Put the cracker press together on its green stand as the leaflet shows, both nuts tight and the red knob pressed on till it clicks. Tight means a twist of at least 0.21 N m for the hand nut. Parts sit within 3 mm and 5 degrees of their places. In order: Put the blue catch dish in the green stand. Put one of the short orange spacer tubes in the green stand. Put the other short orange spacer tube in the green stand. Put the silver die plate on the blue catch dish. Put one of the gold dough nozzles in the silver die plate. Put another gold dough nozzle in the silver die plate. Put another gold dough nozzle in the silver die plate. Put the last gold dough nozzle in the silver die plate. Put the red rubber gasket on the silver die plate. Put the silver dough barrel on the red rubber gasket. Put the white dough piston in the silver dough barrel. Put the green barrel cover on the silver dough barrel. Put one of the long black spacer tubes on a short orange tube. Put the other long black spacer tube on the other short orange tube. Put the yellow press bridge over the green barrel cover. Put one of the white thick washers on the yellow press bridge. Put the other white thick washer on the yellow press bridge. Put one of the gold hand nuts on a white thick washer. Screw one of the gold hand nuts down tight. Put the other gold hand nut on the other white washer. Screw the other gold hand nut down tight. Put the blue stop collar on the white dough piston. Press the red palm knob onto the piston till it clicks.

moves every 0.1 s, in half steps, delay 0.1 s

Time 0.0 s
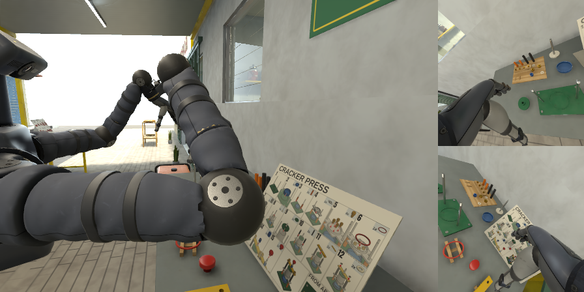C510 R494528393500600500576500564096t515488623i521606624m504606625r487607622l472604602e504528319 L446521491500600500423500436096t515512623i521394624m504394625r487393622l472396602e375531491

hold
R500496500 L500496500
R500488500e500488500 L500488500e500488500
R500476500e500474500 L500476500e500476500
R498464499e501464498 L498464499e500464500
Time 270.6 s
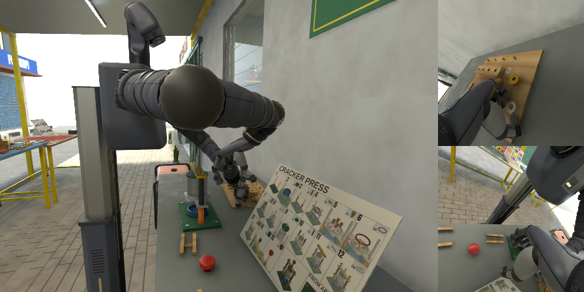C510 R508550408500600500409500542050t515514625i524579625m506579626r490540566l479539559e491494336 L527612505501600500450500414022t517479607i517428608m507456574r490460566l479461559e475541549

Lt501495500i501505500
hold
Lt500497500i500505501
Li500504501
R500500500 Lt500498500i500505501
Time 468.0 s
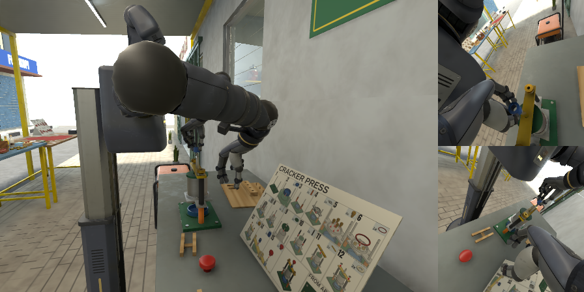C510 R508551408500600500443500582043t514518624i524576626m506576625r490540566l479539560e478489329 L476538477508599508580499439020t515473624i524437625m507439625r490457556l478458551e500468529

L500500498508500497500
L500500496510500497500
L500502496512500499500e506512479
L500504498510500499500e508524483
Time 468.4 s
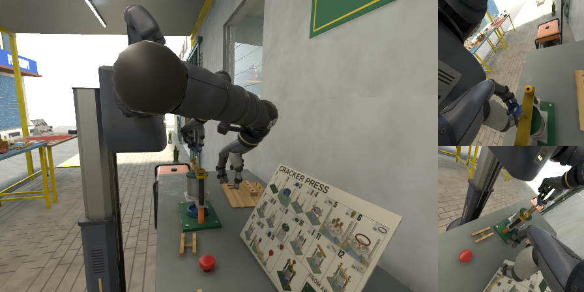C510 R508551408500600500443500582043t514518624i524576626m506576625r490540566l479539560e478489329 L476538477509599514580501439020t515473625i524438625m506440625r490457556l478458551e500468525

L500506500508500497500e507524489
L500510500
L500514500e506528499
L500510500
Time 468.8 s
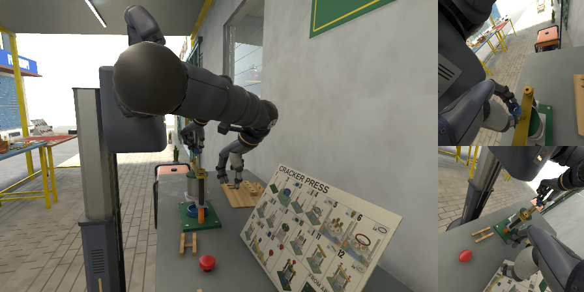C510 R508551408500600500443500582043t514518624i524576626m506576625r490540566l479539560e478489329 L476540477510598519580503440020t515473625i524438625m506440625r490457556l478458551e502472522

hold
hold
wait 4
L498510502e502516498
L498520502e506534505
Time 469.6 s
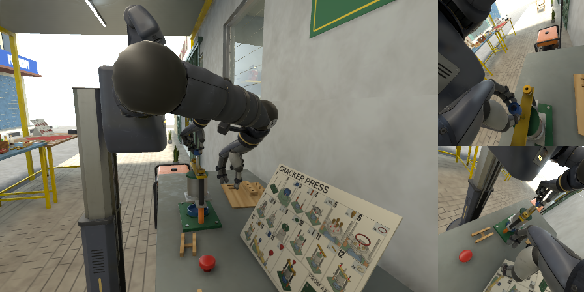C510 R508551408500600500443500582043t514518624i524576626m506576625r490540566l479539560e478489329 L476541477510598519580503440020t515473625i524438625m506440625r490457556l478458551e502475523

L498532502e506548503
L500542500t503485496m499505498e506562503
L500546500e504568502
L500542500e500566502
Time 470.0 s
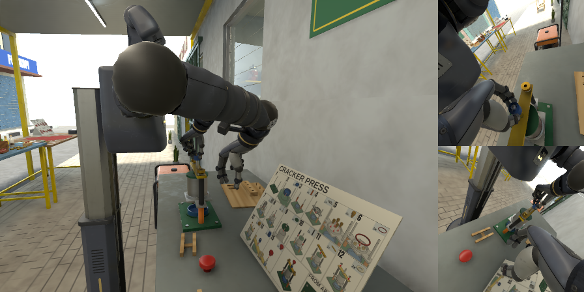C510 R508551408500600500443500582043t514518624i524576626m506576625r490540566l479539560e478489329 L476548477510598519580503440020t515473625i524438625m506440625r490457556l478458551e503486523

L498532502e498552502
L498520500t501489497i499507498m500503499e498534502
L500510500t500496499i500502499m500501499e498524502
L500504500t500501500i500499500m500499500e498522504
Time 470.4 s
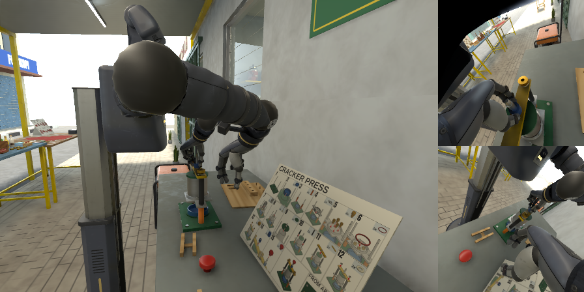C510 R508551408500600500443500582043t514518624i524576626m506576625r490540566l479539560e478489329 L476555477510598519580504440020t516473624i524438625m506440625r490457556l478458551e503497524

Lt500502500i500498500m500498500
Lt500503500i500497500m500497500
Lt500504500i500496500m500495500
Lt500508500i500490500m500488500r500500503l500502504
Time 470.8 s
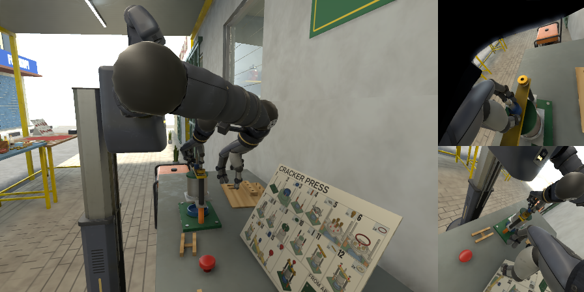C510 R508551408500600500443500582043t514518624i524576626m506576625r490540566l479539560e478489329 L476556477510598519580503440024t515476624i524435625m506438625r490457556l478458551e503500525

Lt500505500m500489500r500501504l500501503
Lr500502507l501502506
Lr500501504l501501503
R494508497500502500500 L500488500t500499500r500499503l500500502
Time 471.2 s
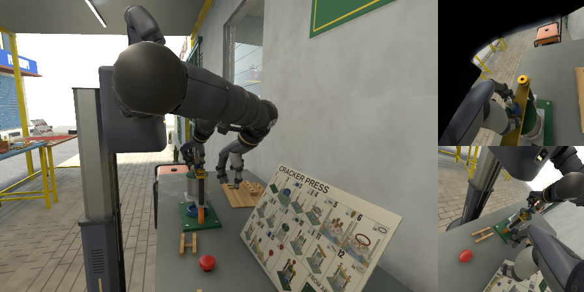C510 R508551408500600500443500582043t514518624i524576626m506576625r490540566l479539560e478489329 L476556477510598519580503440041t515482624i524426625m506426625r490458560l478460554e503500525

R489518493500506500500 L500472500r500500502l500500502
R479542486500510500500 L498446500l501501502e504454502
R470570479500512500500t501498500i500502500m500502500e465516486 L498420502l501501503e502422500
R466588475500514500500t501490500i500510500m500510500 L501420512500492502500r500500502e496410522
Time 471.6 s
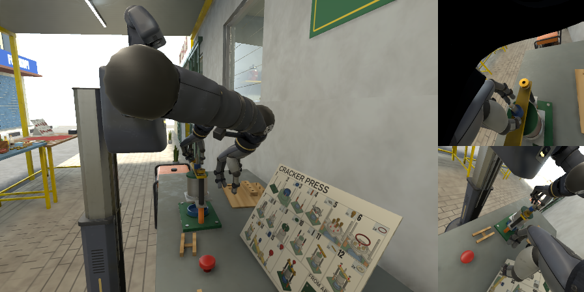C510 R506556406500600500446500584043t514518624i524576626m506576625r490540566l479539560e474491327 L476549477510598519580503440041t515481624i524425625m506425625r490459564l479461558e503495525

R466594475500516500500t500490500i500510500m500510500 L505436529500478502500r500501501e486408543
R466596477500516500500t500492500m500508500 L508456541498470502500r500501501e478422562
R470594481500514498500 L511470547496466502500m501500500e474454576
R472592481500514498500 L511478549496464502500e472478580
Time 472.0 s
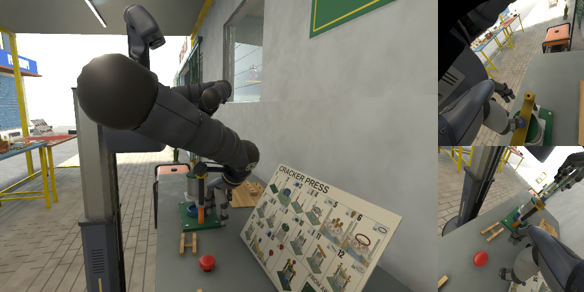C510 R498576400500600500456500590061t515509624i524585626m506585625r490540566l479539560e469493325 L476535482507598519587503451041t515481624i524425625m506425625r490460565l479461560e501476533

R474588481500514500500t500499500i500501500 L509482549498464502500
R480570484500510500500 L509484547498464502500
R487548491e510512505 L509484547496464500500
R494526497500502500500 L509486549496462500500
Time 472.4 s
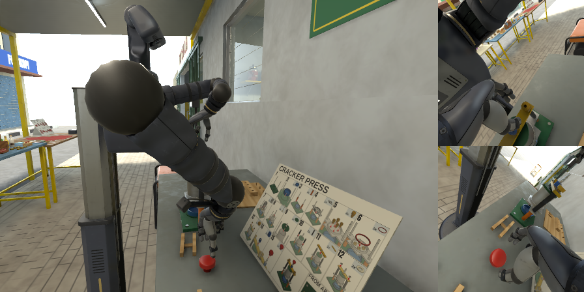C510 R493595396500600500465500594064t515507624i524586626m506586625r490540566l479539560e471495326 L478530493501598517597503477040t515481624i524425625m507425625r490460566l479461560e494473551

R498508500 L509488551498462500500e453496572
L509488551498464500500e449494567
L507490549496464500500e445502565
L507492547496464500500e441506564
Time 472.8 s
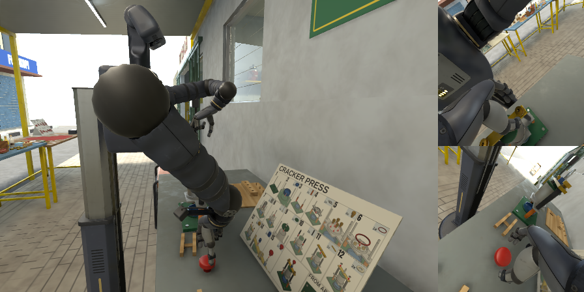C510 R492598396500600500466500594064t515507624i524586626m506586625r490540566l479539560e472496327 L480528503497599514600502505040t515481624i524425625m507425625r490460566l479461560e483472567

L509492549498464498500
L509492549498464498500
L509492549496464498500
L509494549496464498500
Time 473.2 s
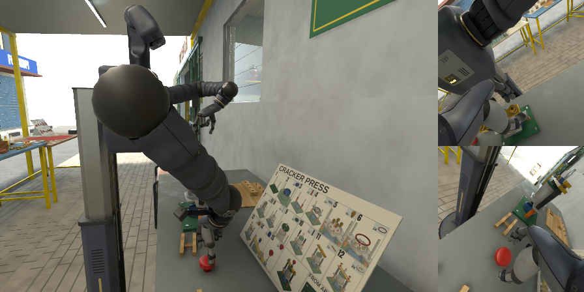C510 R492598396500600500466500594064t515507624i524586626m506586625r490540566l479539560e472496327 L482526514495599510594502533040t515481624i524425625m507425625r490460566l479461560e469474580

L507494549498464498500
L507494549498464498500
L509496549498464498500
L509498549498462498500
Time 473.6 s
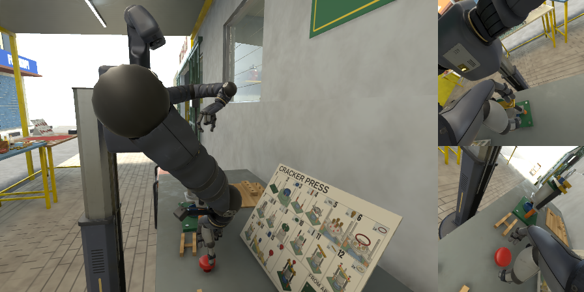C510 R492598396500600500466500594064t515507624i524586626m506586625r490540566l479539560e472496327 L483524525494600506582502558040t515481624i524425625m507425625r490460566l479461560e455477589

L507498549498462498500
L507498549498464496500
L507500547498464496500
L507500547498464498500
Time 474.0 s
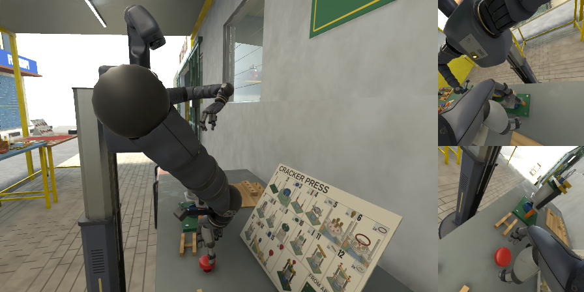C510 R492598396500600500466500594064t515507624i524586626m506586625r490540566l479539560e472496327 L485524536495600503562501578040t515481624i524425625m507425625r490460566l479461560e441481594

L507502549500464498500
L507506549500464496500
L507508547500464496500
L507510547500464496500
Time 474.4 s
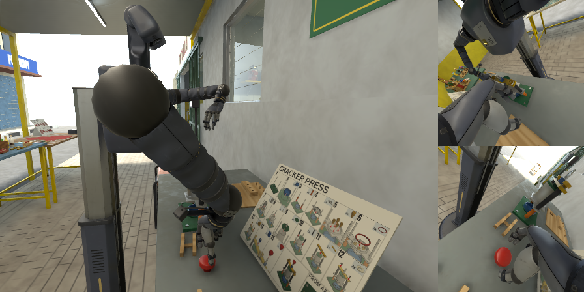C510 R492598396500600500466500594064t515507624i524586626m506586625r490540566l479539560e472496327 L487524545496600501541501591040t515481624i524425625m507425625r490460566l479461560e430484597

L508514545500466496500
L506520537500472496500
L504526524500480498500
L503520512500490498500
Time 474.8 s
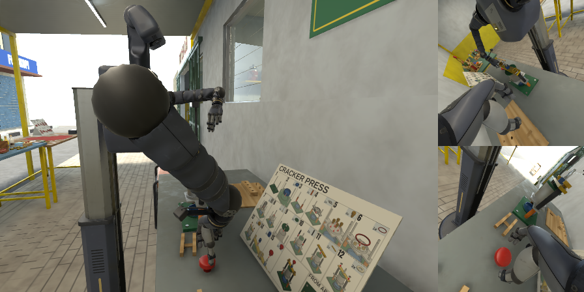C510 R492598396500600500466500594064t515507624i524586626m506586625r490540566l479539560e472496327 L488528556499600500513500599040t515481624i524425625m507425625r490460566l479461560e420487597

L502508504
hold
hold
hold
hold
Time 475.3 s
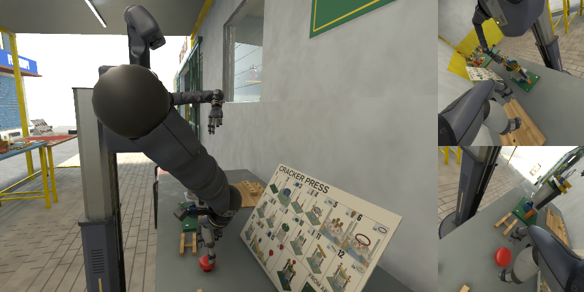C510 R492598396500600500466500594064t515507624i524586626m506586625r490540566l479539560e472496327 L489531558500600500509500600040t515481624i524425625m507425625r490460566l479461560e419488597

hold
R500508500
R502518500e506510505 L500500500
R502524500e512514505
R500526500
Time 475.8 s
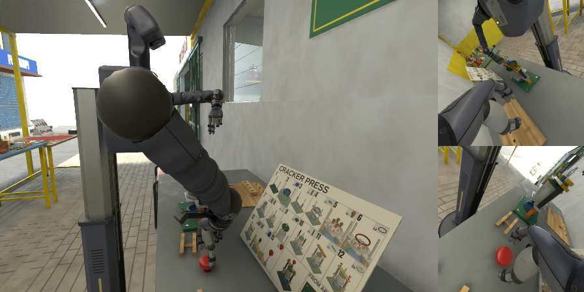C510 R492601396500600500466500594064t515507624i524586626m506586625r490540566l479539560e473497327 L489531558500600500509500600040t515481624i524425625m507425625r490460566l479461560e419488597

R502524500
R500520500
hold
hold
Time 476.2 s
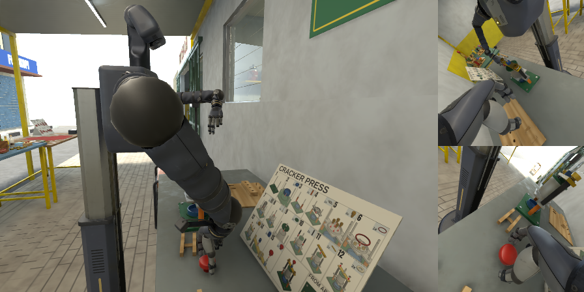C510 R493606396500600500466500594064t515507624i524586626m506586625r490540566l479539560e477499329 L489531558500600500509500600040t515481624i524425625m507425625r490460566l479461560e419488597

R500500500t500505500i500496500m500496500
Rt500506500m500495500
Ri500495500m500495500
Rt500505500i500495500m500495500
Rt500504500i500495500m500495500
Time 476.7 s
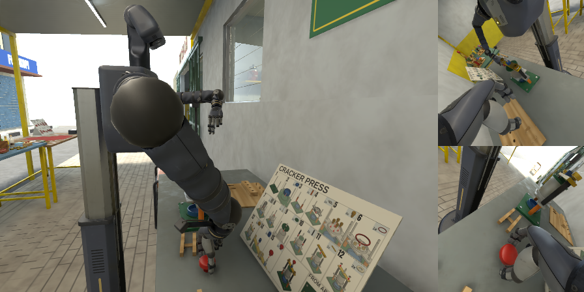C510 R493606396500600500466500594056t515511624i524583626m506583625r490540566l479539560e477499329 L489531558500600500509500600040t515481624i524425625m507425625r490460566l479461560e419488597

Rt500504500i500495500m500495500
Rt500504500i500495500m500495500
Rt500504500i500495500m500495500
Rt500504500i500494500m500495500
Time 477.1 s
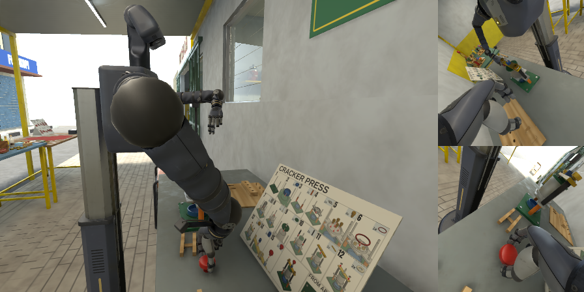C510 R493606396500600500466500594045t515517624i524576626m506576625r490540566l479539560e477499329 L489531558500600500509500600040t515481624i524425625m507425625r490460566l479461560e419488597

Rt500499500i500494500m500501500
Rt500506499i499497499m500497499
Rt501518497i499493498m500493498r500501498l500500498
Rt502529493i498489497m499487496r500500497l501500497
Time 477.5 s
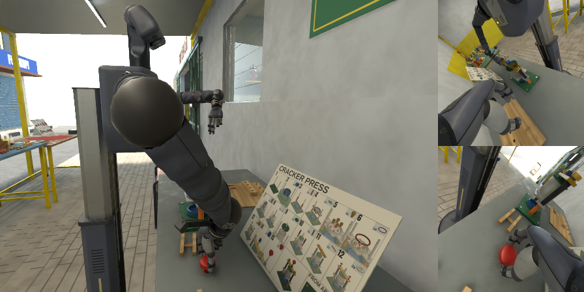C510 R493606396500600500466500594043t515516624i524572626m506574625r490540566l479539560e477499329 L489531558500600500509500600040t515481624i524425625m507425625r490460566l479461560e419488597

Rt503529493i498487497m499487496
Rt503529492i498485496m500485495r500500497l501501497
Rr500500497
Rl500500498
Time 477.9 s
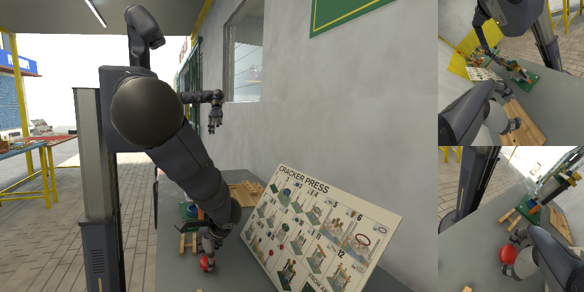C510 R493606396500600500466500594039t515519624i523573625m506573625r491540563l479539557e477499329 L489531558500600500509500600040t515481624i524425625m507425625r490460566l479461560e419488597

Rt502529492i499485497r499500497l500500498
hold
Rr500501497l500501498
hold
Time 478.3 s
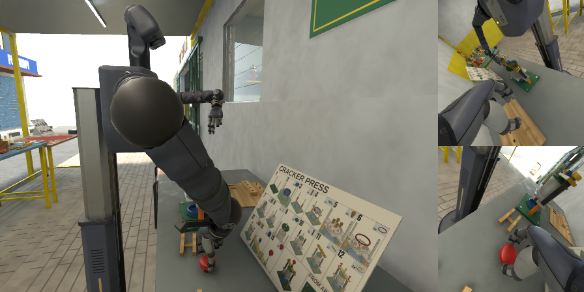C510 R493606396500600500466500594039t515519624i525572625m507573625r490540559l479540554e477499329 L489531558500600500509500600040t515481624i524425625m507425625r490460566l479461560e419488597

hold
Rt503529492r499501499l500501498
hold
R500498498
R500490498r500501499
R500482500
R500478500
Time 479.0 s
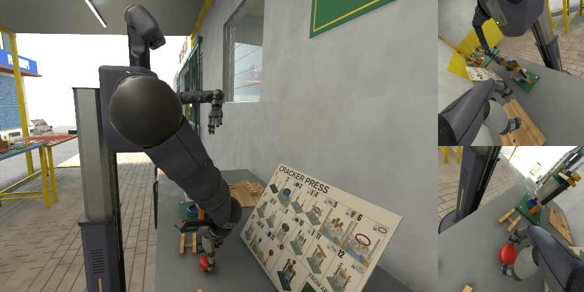C510 R493605396500600500466500594039t515519624i525572625m507573625r490542557l478542551e476499328 L489531558500600500509500600040t515481624i524425625m507425625r490460566l479461560e419488597

R500478500
R500486500
hold
hold
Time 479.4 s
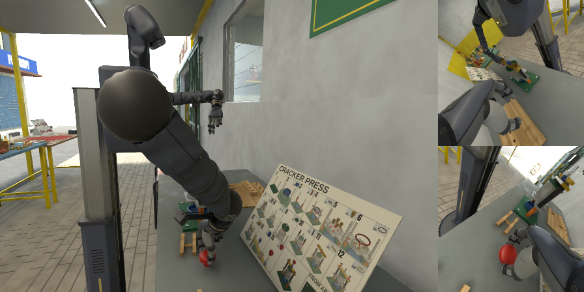C510 R493601396500600500466500594039t515519624i525572625m507573625r490542556l478542551e473497327 L489531558500600500509500600040t515481624i524425625m507425625r490460566l479461560e419488597

hold
R500484502
R497466506500498500500
R497450512500496500500
R496438520500492500500
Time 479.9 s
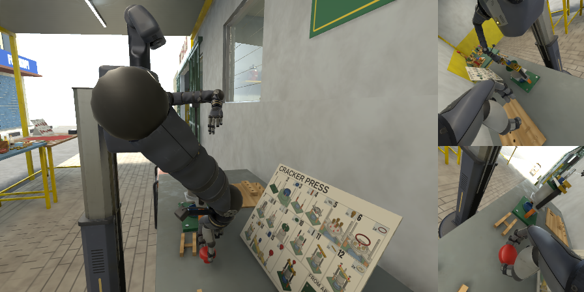C510 R493597396500600500466500594039t515519624i525572625m507573625r490542556l478542551e471496326 L489531558500600500509500600040t515481624i524425625m507425625r490460566l479461560e419488597

R495432530500488500500
R492430537500486500500
R491426549500482500500
R488422561500476500500
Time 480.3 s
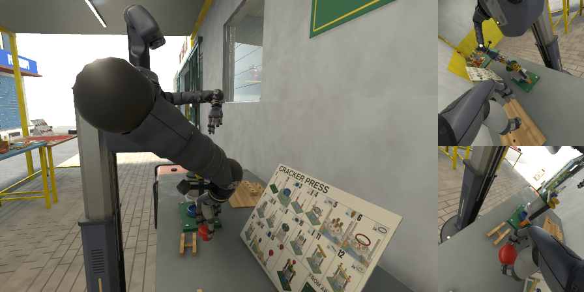C510 R491582402500600500458500591039t515519624i525572625m507573625r490542556l478542551e468494325 L489531558500600500509500600040t515481624i524425625m507425625r490460566l479461560e419488597

R487424569500474500500
R487428573500472502500e579496530
R486430577500470502500
R486432579500470500500
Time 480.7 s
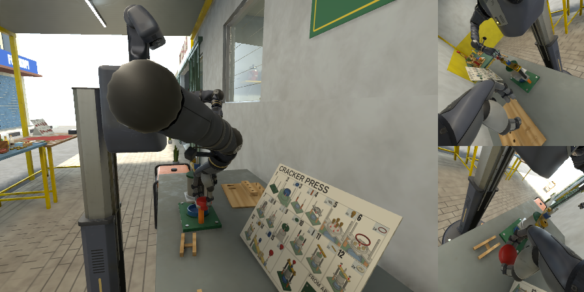C510 R488566417500600500441500581039t515519624i525572625m507573625r490542556l478542551e479494329 L489531558500600500509500600040t515481624i524425625m507425625r490460566l479461560e419488597

R484438583500468500500t504529492m499486496r500501500
R483440585500468500500
R483442585500468500500
R483444587500466500500e594466608
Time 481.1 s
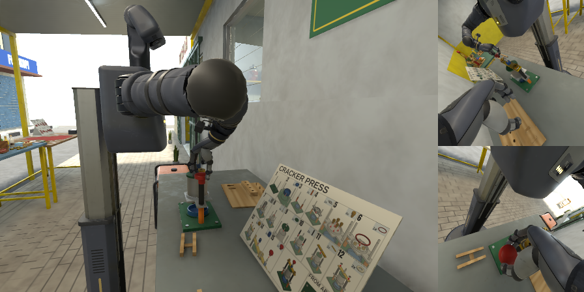C510 R485551435501600499423501564039t516519624i525572625m506573625r490543556l478542551e502490345 L489531558500600500509500600040t515481624i524425625m507425625r490460566l479461560e419488597

R483448589500466502500e583462619
R483452591502466502500e568472627
R481456593502464500500
R481460591500464500500
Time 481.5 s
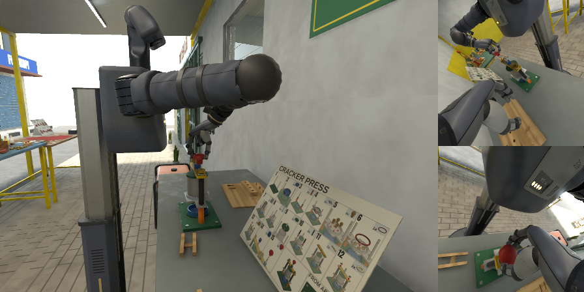C510 R481540455500600499409501542039t516519624i525572625m506573625r490543556l478542551e521483371 L489531558500600500509500600040t515481624i524425625m507425625r490460566l479461560e419488597

R483470587500468500500
R484482577502472500500
R489502551502480500500
R495516526502488500500
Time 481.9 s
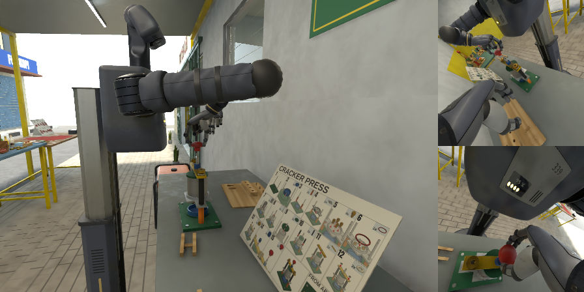C510 R477533472501600499402501520039t516519624i525572625m506573625r490543556l478542551e527480399 L489531558500600500509500600040t515481624i524425625m507425625r490460566l479461560e419488597

R499514508
hold
hold
hold
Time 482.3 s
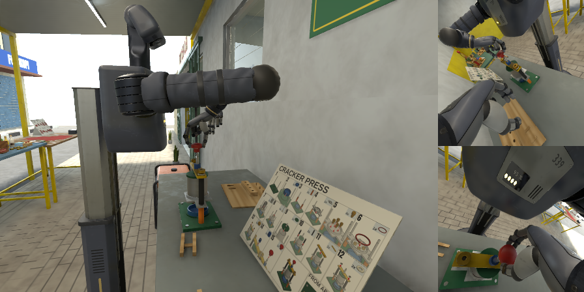C510 R476535477500600500401500512039t516519624i525572625m506573625r490543556l478542551e527482404 L489531558500600500509500600040t515481624i524425625m507425625r490460566l479461560e419488597

hold
Rt501529492
hold
hold
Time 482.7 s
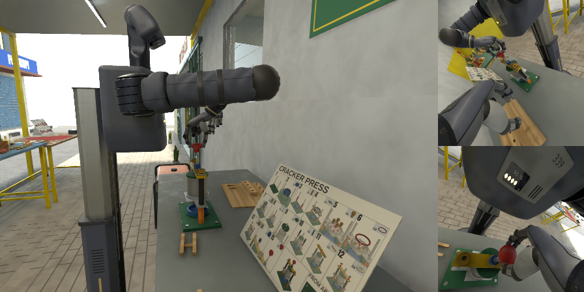C510 R476535477500600500401500513039t516519624i525572625m506573625r490543556l478542551e527482404 L489531558500600500509500600040t515481624i524425625m507425625r490460566l479461560e419488597

hold
R502502500500500502500
R504506500500500504500
R502512500
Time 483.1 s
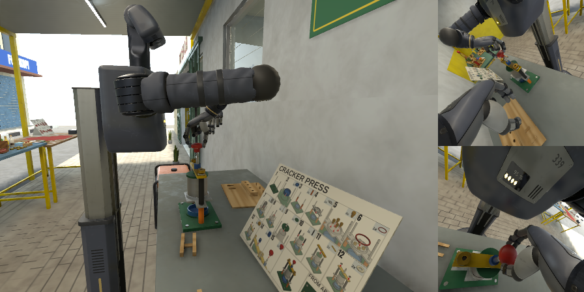C510 R476535477500600500401500513039t515519624i525572625m506573625r490543556l478542551e528482404 L489531558500600500509500600040t515481624i524425625m507425625r490460566l479461560e419488597

R500514500
R500508500
R500502500
hold
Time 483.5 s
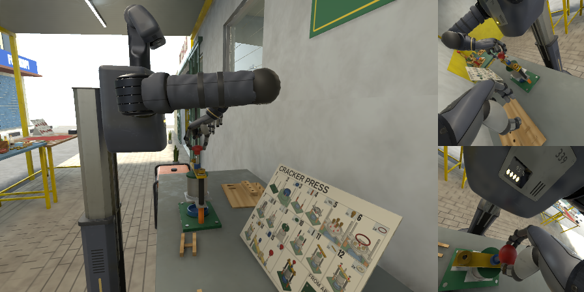C510 R477538477499600500401499513039t515519624i525572625m506573625r490543556l478542551e528484404 L489531558500600500509500600040t515481624i524425625m507425625r490460566l479461560e419488597

hold
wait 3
R500506500
R500512500
R498512500
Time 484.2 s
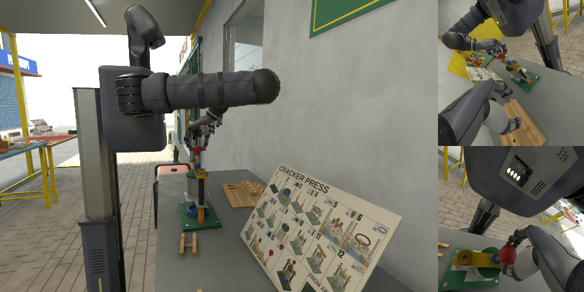C510 R477539477499600500401499513039t515519624i525572625m506573625r490543556l478542551e528484404 L489531558500600500509500600040t515481624i524425625m507425625r490460566l479461560e419488597

R498510500
R500508500
R500508500
R500508500
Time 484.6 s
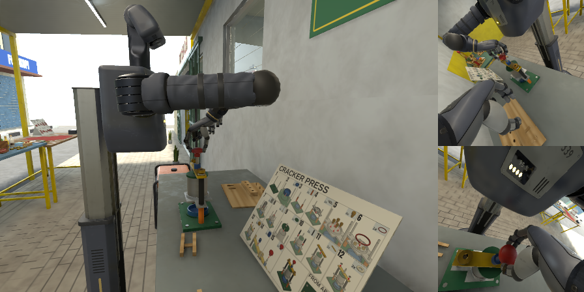C510 R477540477499600500401499513039t515519624i525572625m506573625r490543556l478542551e528485404 L489531558500600500509500600040t515481624i524425625m507425625r490460566l479461560e419488597

R500510500
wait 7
R500504500
R500498500
R500494500
R500488500
